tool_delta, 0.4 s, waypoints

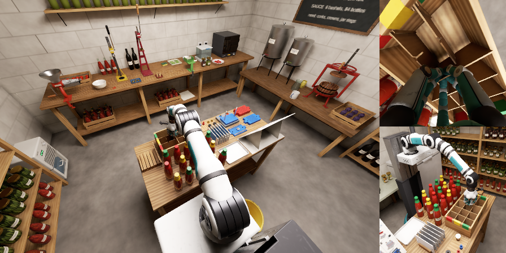R -133 883 759, -3 100 -6, 89 6 46, 10, tips 0 -9 145, 11 -2 147, 8 13 147, -8 13 147, -10 -2 149. Base. Camera 1010, 0 72 70, 100 0 0

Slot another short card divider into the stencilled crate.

R500501519500500500490t500503499i497504498m498495497r502495497l504506497
